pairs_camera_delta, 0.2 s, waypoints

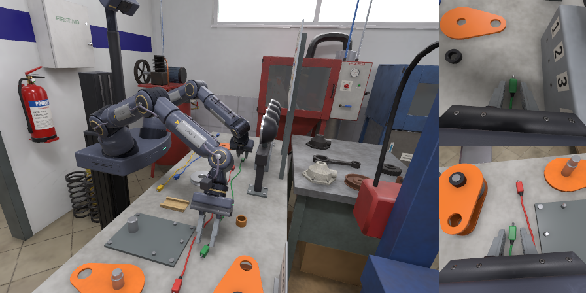R -38 253 601, -19 96 -22, -96 -14 24, 28. L 120 46 1162, 13 57 81, 95 15 -26, 29. Base. Camera 490, 4 -93 -36

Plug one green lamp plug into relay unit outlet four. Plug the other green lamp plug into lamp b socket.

R: position x=-1 y=+14 z=+3 rotation rx=+0.0 ry=+0.8 rz=+0.2 | L: position x=-1 y=+12 z=+8 rotation rx=+0.0 ry=-0.1 rz=+0.0 | base forward=+0 left=+1 turn_left=+0.1
